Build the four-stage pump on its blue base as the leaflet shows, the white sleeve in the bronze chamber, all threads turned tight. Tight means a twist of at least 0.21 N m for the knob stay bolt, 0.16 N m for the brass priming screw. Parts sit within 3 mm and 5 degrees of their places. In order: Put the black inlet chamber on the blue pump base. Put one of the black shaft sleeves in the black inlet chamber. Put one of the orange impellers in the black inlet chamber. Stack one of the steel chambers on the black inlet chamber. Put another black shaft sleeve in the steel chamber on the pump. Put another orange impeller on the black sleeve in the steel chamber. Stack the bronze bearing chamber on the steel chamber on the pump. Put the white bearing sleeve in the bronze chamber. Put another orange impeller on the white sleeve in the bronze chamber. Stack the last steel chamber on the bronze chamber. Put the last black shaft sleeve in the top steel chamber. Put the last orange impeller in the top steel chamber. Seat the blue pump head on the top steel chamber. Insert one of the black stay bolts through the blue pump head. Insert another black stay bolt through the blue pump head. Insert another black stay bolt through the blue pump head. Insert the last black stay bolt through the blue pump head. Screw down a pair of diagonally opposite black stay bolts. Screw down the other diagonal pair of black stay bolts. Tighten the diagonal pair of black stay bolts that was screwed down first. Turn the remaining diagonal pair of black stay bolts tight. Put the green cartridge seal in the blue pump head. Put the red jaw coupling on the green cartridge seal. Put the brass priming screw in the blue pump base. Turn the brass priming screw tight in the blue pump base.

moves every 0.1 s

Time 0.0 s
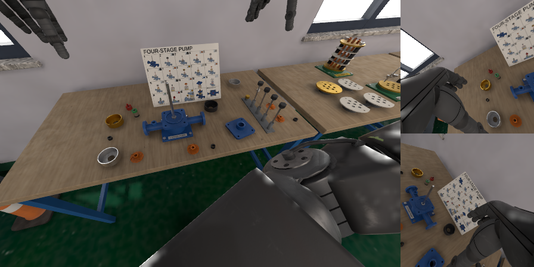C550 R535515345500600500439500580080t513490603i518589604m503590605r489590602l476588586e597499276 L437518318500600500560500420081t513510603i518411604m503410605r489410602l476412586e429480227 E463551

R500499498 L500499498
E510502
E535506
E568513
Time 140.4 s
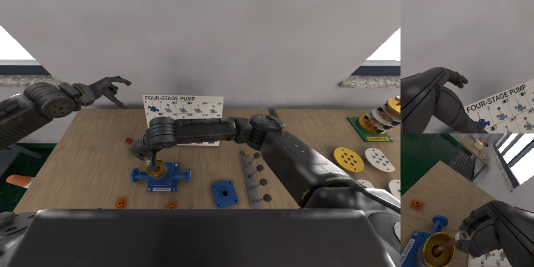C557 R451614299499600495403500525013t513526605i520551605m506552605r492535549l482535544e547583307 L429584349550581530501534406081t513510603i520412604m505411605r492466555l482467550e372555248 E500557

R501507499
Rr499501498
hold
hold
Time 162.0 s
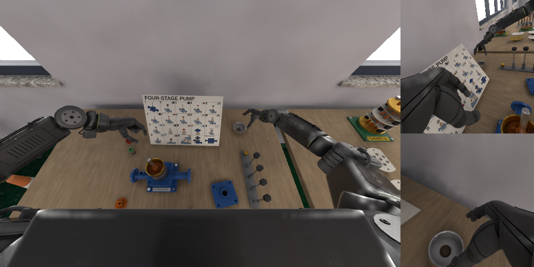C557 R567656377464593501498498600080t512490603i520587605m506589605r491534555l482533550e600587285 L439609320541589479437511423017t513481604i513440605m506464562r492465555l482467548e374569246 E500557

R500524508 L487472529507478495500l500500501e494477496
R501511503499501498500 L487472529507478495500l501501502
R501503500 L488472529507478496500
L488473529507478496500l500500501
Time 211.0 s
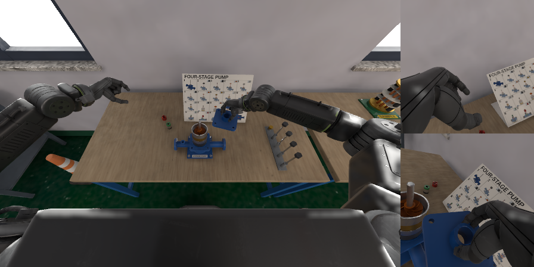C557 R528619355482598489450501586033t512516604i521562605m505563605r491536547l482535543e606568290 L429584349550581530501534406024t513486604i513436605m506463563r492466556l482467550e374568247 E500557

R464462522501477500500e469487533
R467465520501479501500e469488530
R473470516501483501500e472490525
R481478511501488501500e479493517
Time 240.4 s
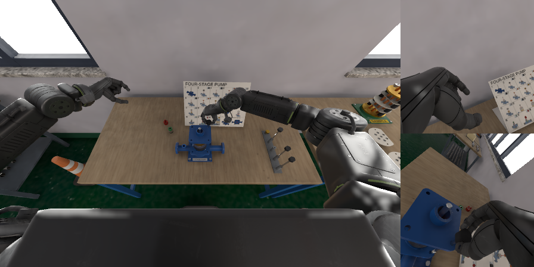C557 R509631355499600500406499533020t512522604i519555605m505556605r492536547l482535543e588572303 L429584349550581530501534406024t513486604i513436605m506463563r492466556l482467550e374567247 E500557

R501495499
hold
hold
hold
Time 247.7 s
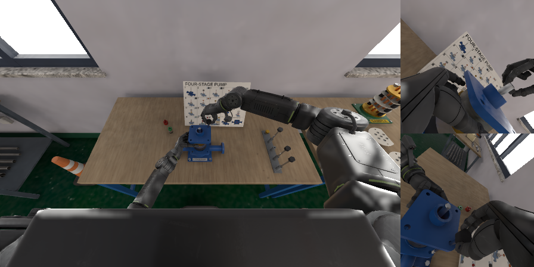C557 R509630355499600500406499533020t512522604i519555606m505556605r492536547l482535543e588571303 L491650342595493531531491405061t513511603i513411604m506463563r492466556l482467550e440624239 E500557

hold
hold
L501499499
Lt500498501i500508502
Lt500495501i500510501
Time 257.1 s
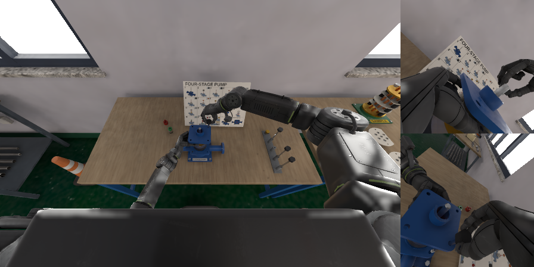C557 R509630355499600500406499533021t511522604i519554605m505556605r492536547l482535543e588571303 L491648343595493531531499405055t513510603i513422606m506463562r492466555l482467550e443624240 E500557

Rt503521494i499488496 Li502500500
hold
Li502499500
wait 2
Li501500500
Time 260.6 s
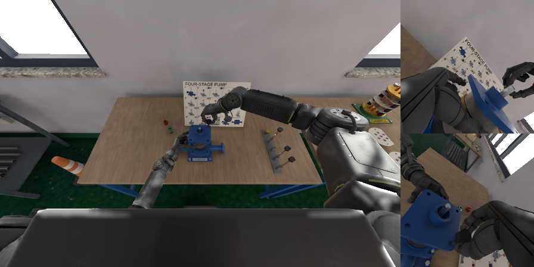C557 R509630355499600500406499533020t512522605i519554605m505556605r492536547l482535543e588571303 L486650340594493533533496406060t513510603i513412604m506463562r492466555l482467550e441624237 E500557

L490502486501488500500e515500477
L490503484501486500500e522499473
L490502483500485499500e524498474
L492502486500488499500e520497480
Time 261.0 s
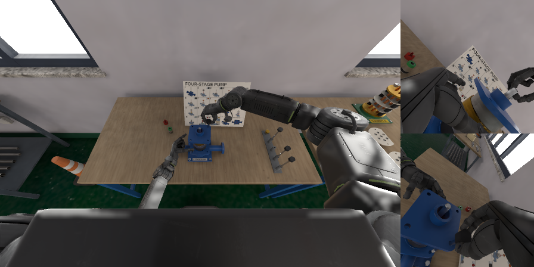C557 R509630355499600500406499533020t512522605i519554605m505556605r492536547l482535543e588571303 L483651336589493546546496411061t513510603i513411604m506463562r492466555l482467550e446624228 E500557

hold
hold
hold
hold
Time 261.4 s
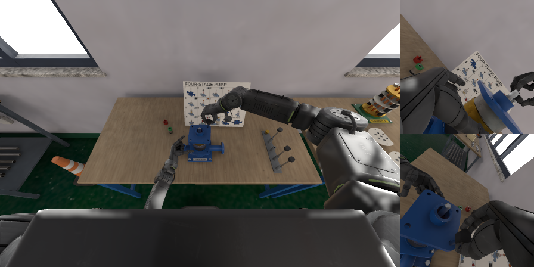C557 R509630355499600500406499533020t512522605i519554605m505556605r492536547l482535543e588571303 L481651334585492551551496414061t513510603i513411604m506463562r492466555l482467550e449623226 E500557

hold
hold
hold
Lm500500501
Li501500500m499500510r500501505l501501501
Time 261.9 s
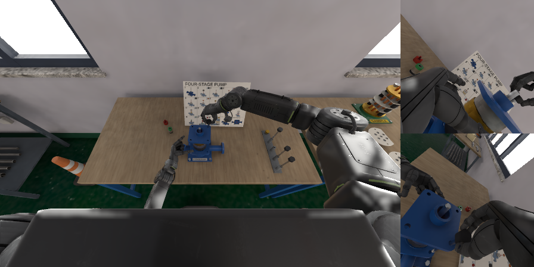C557 R509630355499600500406499533020t512522605i519554605m505556605r492536547l482535543e588571303 L481651334585492551551496414060t513510603i513411604m506463563r492466555l482467550e449623226 E500557

Li503499500m498492527r499499523l501502512
Li504499500m498468540r497476543l499491532
Li504499500m498450533r497453542l495464539
Lm499455517r498451526l493447525
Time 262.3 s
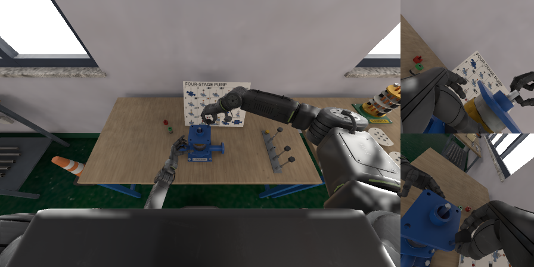C557 R509630355499600500406499533020t512522605i519554605m505556605r492536547l482535543e588571303 L481651334586492551551496414078t513510603i517411604m503428605r489437602l480450589e449623226 E500557

Li501500500m500477502r500464506
Lm501490499r501482499l499477495
Lr500491498l500490495
Lr500496499
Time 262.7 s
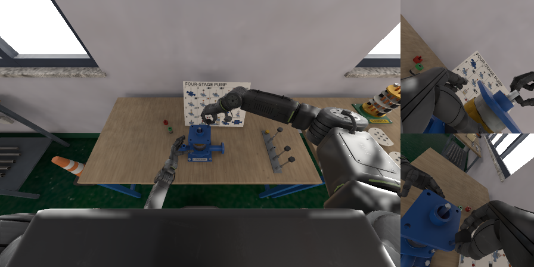C557 R509630355499600500406499533020t512522605i519554605m505556605r492536547l482535543e588571303 L481651334586492551551496414081t513510603i518412605m504411605r490411602l477416588e449623225 E500557

Lm500499500
Li500498499
Lt500504498i500493497m500497499r500499499
Lt499512494i500487493m500490495r500494497l499496497
Lt499517490i500481488m500487492r500490494l499491494
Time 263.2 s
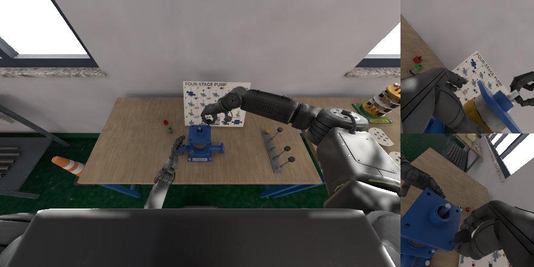C557 R509630355499600500406499533020t512522605i519554605m505556605r492536547l482535543e588571303 L481651334586492551551496414081t513514602i518409603m504407604r489409601l477413586e449623225 E500557

Lt499516489i500482487m500482487r500483489l498485487
Lt500510491i500488490l498484485
Lt501505495i500494494
Lt501503497r500494495
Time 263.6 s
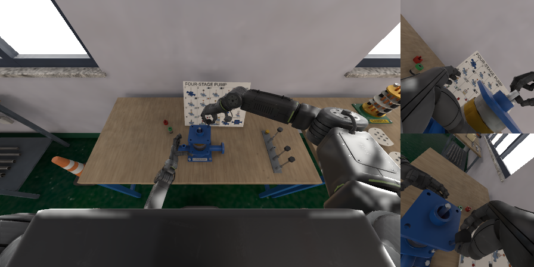C557 R509630355499600500406499533020t512522605i519554605m505556605r492536547l482535543e588571303 L481651334586492551551496414081t512530590i518391591m504390592r489393591l475398574e449623225 E500557

Li500499499
L501500501499501500500t500496503i500505504m500505504r500506504l501505505
L503501505495504499500t500490508i500510508m500511508r500505504
L506502509491508498500t500492507i500501501m500501500r500505504l501502502
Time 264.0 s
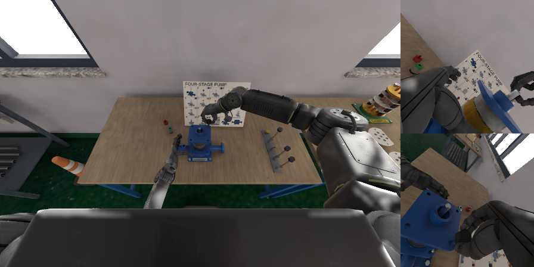C557 R509630355499600500406499533020t512522605i519554605m505556605r492536547l482535543e588571303 L482652335586493550550494414081t513528592i518394594m504394595r489394592l476402578e448623226 E500557

L508503512488511497500t500502499i500501501m500501501l500501501
L509503513487511497500t500501499i500504503m500504503r500505504
L509503512489510498500i500506504m500504504
L510503510491508499500t500498501m500505504
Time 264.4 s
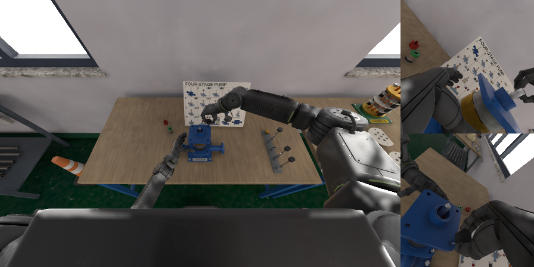C557 R509630355499600500406499533020t512522605i519554605m505556605r492536547l482535543e588571303 L485653339591496540539481410081t513526594i518399597m504398598r489398595l476403579e437624234 E500557

L512502507t500497502i500502501
L514500506t500496503
L515499505499501500500t500495503i500504502m500503501
L515499505t499500500i500500501m500501500
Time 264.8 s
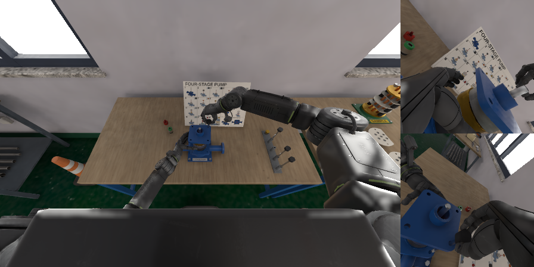C557 R509630355499600500406499533020t512522605i519554605m505556605r492536547l482535543e588571303 L490653341593497537535476409081t513522597i518401598m504400600r489400596l476403579e435623238 E500557

L513499504t500499501
L511499503i500498499
L509500502
L508500502m500499500
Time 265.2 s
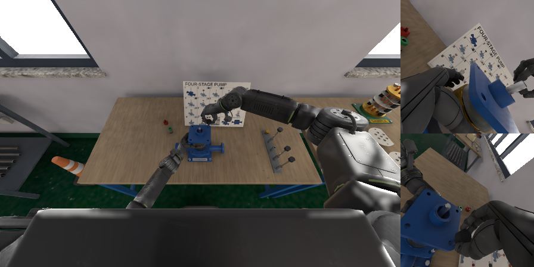C557 R509630355499600500406499533020t512522605i519554605m505556605r492536547l482535543e588571303 L494653343593497536535476409081t513521598i518401598m504401600r489400596l476403579e437624240 E500557

L508499502
L507499502
hold
hold
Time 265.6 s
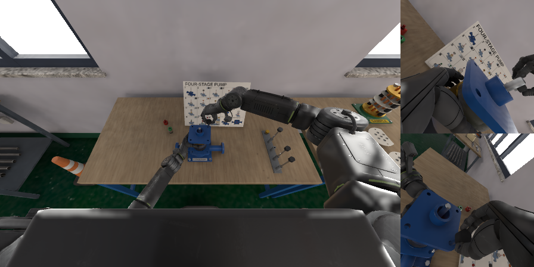C557 R509630355499600500406499533020t512522605i519554605m505556605r492536547l482535543e588571303 L496653344593497536535476409081t513520598i518400598m504400600r489400596l476403579e439624242 E500557

hold
hold
Rt504522493m501491497
hold
hold
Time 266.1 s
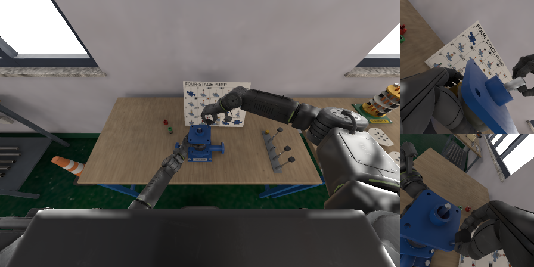C557 R509630355499600500406499533021t513521605i519554606m506556605r492536547l482535543e588571303 L496653344593497536535476409081t513520598i518400598m504400600r489400596l476403579e439624242 E500557

L499499499
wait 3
Lt500495502i500505503m500505503r500505503l500504503
Li500506503m500506503r500506503l500505504
Li500506503m500506503r500506503
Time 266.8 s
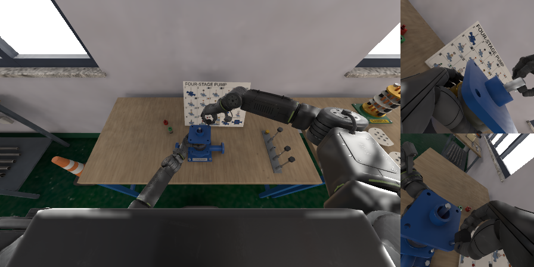C557 R509630355499600500406499533021t513521605i519554606m506556605r492536547l482535543e588571303 L496653344593497536535476409081t513517600i518404600m504404602r489403599l477408583e439624242 E500557

Li500505503m500505503r500505503l500506504
Lm500505502r500504503l500506504
Li500503502m500505502r500504502l500502502
Lt500498501i500505502m500505501r500506501
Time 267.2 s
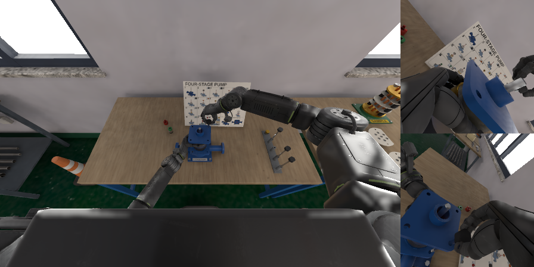C557 R509630355499600500406499533021t513521605i519554606m506556605r492536547l482535543e588571303 L496653344593497537535476409081t513515600i517409603m504410604r489409602l477412586e439624241 E500557

Lt500497502m500504501r500506500
R500499498 Lt500496502m500505500r500499500
Lt500496502i500502501m500501500r500499500
Lt500496502i500504501
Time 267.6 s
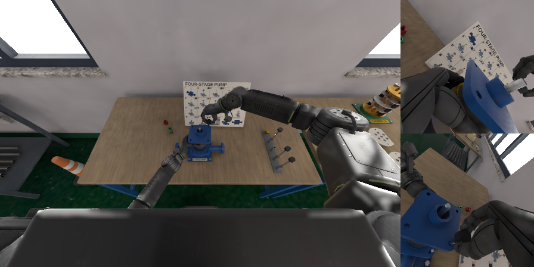C557 R509631355499600500406499533021t513521605i519554606m506556605r492536547l482535543e588571303 L496653344593497537535476409081t513512603i517413605m504412605r489409601l477412586e439624241 E500557

Lt500497502i500508501r500499500
Lt500497501i500506500
Lt500501500i500501501l500501501
Lt500494502i500502501m500503501r500502500
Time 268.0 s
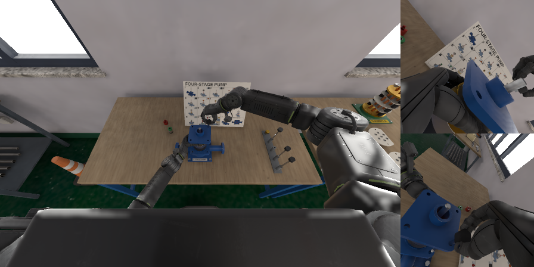C557 R509631355499600500406499533021t513521605i519554606m506556605r492536547l482535543e588571303 L496653344593497536535476409081t513511603i518415605m504412605r489408601l477412586e439624241 E500557

Lt500485503i500508502m500505501r500503501
Lt500477504i500514502m500508501r500504501
Lt501476503i499515502m500509501r500503501
Lt501475503i499517501m500511500r500504501l500502501
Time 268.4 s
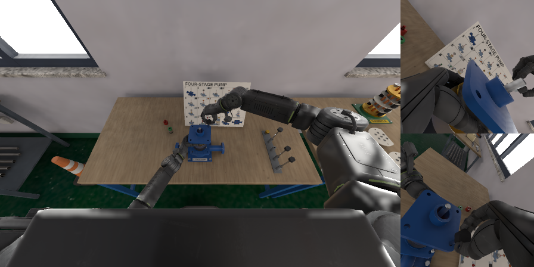C557 R509631355499600500406499533021t513521605i519554606m506556605r492536547l482535543e588571303 L496653344593497536535476409080t512507604i518416605m504413605r490409602l477412586e439624241 E500557

Lm500511500
hold
Lt502475503i499515501r500505501l499500500
hold
hold
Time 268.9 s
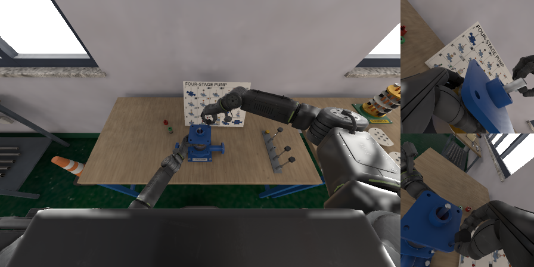C557 R509631355499600500406499533021t513521605i519554606m506556605r492536547l482535543e588571303 L496653344593497536535477409074t510503605i518419605m504415605r490411602l476413586e439624241 E500557

Lt506478502i499516501m499510500r500506501l500499499
Lt507478502
hold
Rt501522492m499492497 Lt508478502l500498499
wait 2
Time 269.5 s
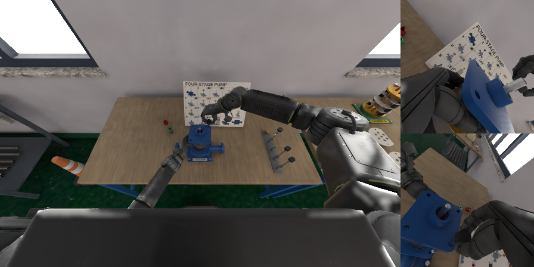C557 R509631355499600500406499533020t513522605i519554606m506556605r492536547l482535543e588571303 L496653344593497537535477409074t510504605i518419605m504415605r490412602l476410584e440624241 E500557

L501499497499499499500
L501499497499497499500
L501499496499496499500t509478502l500501501
L501499495499495499500
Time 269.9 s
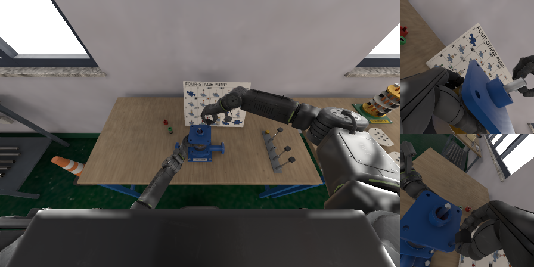C557 R509631354499600500406499533020t512522604i519554606m506556605r492536547l482535543e588571302 L496653344592497539537477410074t510504605i518419605m504415605r490412602l476410584e441624240 E500557

L500499495499495499500
L500499495499495499500t510478502i498516501r499505501l500502501
hold
Rt503521493m499491497
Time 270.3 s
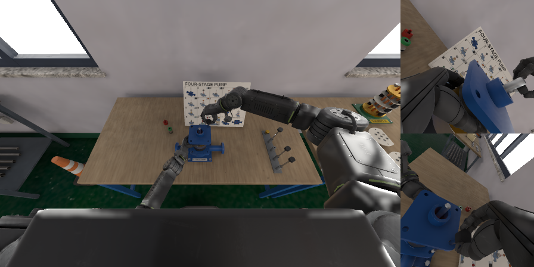C557 R509631354499600500406499533020t512522604i519554606m506556605r492536547l482535543e588571302 L495653343590497543541477412074t511504605i518419605m504415605r489412602l476412586e445624237 E500557

Lt511478502l500499499
hold
hold
hold
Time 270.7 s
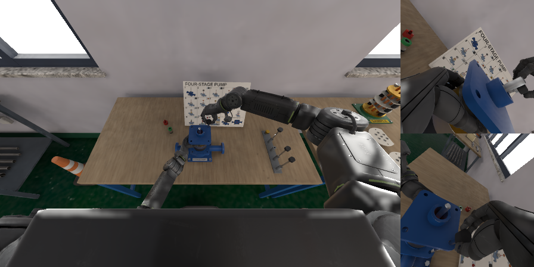C557 R509631354499600500406499533020t513522604i519554606m505556605r492536547l482535543e588571302 L495653343590497544542477412074t511504605i517419605m503415605r489412602l476411585e446624237 E500557

L499498497
hold
Lt512479502m499510501l500499500
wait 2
Lt506490502i499508501m500505500r500503501
Lt499500500i501500500m500500499r501500500
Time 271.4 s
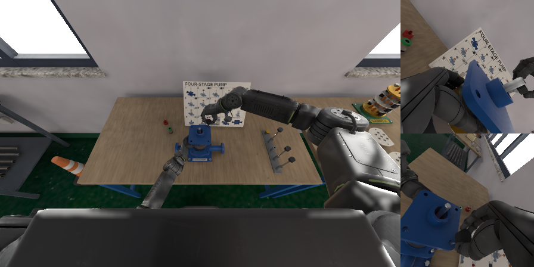C557 R509631354499600500406499533020t513522604i519554606m505556605r492536547l482535543e588571302 L495653343590497544542477412074t511504605i517419605m503415605r489412602l476410585e445624236 E500557

Lt500501500i500499500m500499500r500499500l500498499
L499499498t500501500i500498500m500498500r500498500
L499500498499500500500t501502499i500498500m500498500r500498500l500497498
Lt501503499i500498500m500498500r500498499l500497498
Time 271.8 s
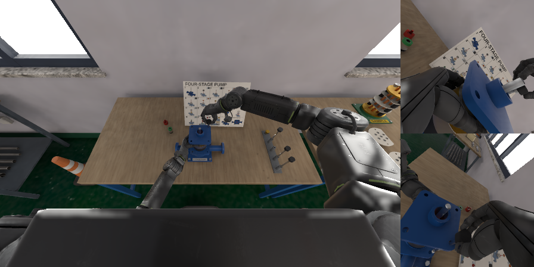C557 R509630355499600500406499533020t513522604i519554606m505556605r492536547l482535543e588571303 L495653343590496544542476412079t511505605i518416605m503412605r489409602l476409584e445624237 E500557

Lt501510496i500491497m500493498r500493496l500495496
Lt501514493i500486493m500488494r500488492l499492492
Lt499512495r500492495
L500499499t500507496m500494496l499495495
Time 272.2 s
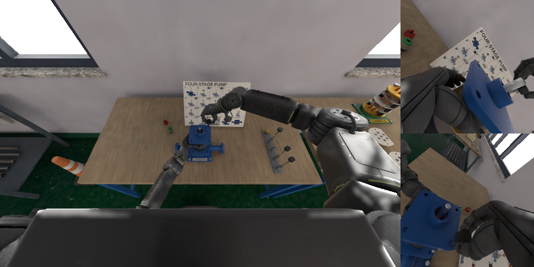C557 R509631355499600500406499533020t513522604i519554606m505556605r492536547l482535543e588571303 L495653343590497544542476412081t512518599i518404600m503402600r489399596l476403579e444624237 E500557

Lt501503499r500501501
Lt502501499l500498498
L500499499t501501500l500499499
Ll500501501
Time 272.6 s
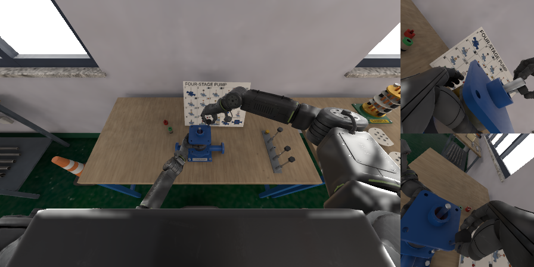C557 R509631355499600500406499533020t513522604i519554606m505556605r492536547l482535543e588571303 L495653343590497544542476412081t513520598i518401598m503400599r489400596l476402578e444624237 E500557

L498499498
L493499496t500500499
L489499494
L487499493
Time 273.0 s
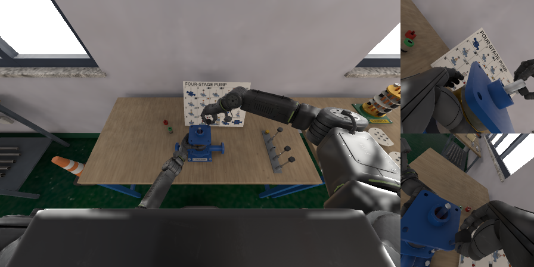C557 R509631355499600500406499533020t513522604i519554606m505556605r492536547l482535543e588571303 L494653342590497544542476412081t513521598i518401598m503400599r489400597l476403579e443624236 E500557

L485499492
L481500490
L478501488
L475500487e480497490
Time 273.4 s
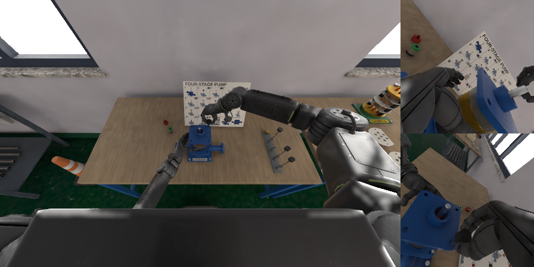C557 R509631355499600500406499533020t513522604i519554606m505556605r492536547l482535543e588571303 L488653339590497544542476412081t513521597i518401598m503400599r489400597l476403579e439624233 E500557

L474500487
L474500488
L479500490
L488500493
